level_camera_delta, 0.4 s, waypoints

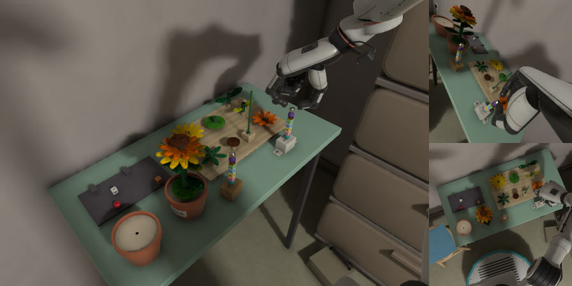R 204 465 659, 0 100 1, -96 0 29, 10, tips 25 44 154, 25 89 157, 9 62 105, -15 58 93, -30 56 85. Base. Camera 1368, -1 67 74, 100 2 0

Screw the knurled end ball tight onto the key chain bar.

R512449487489517505525t497483508i497517508m500500500r500501499l501500500 B500500500
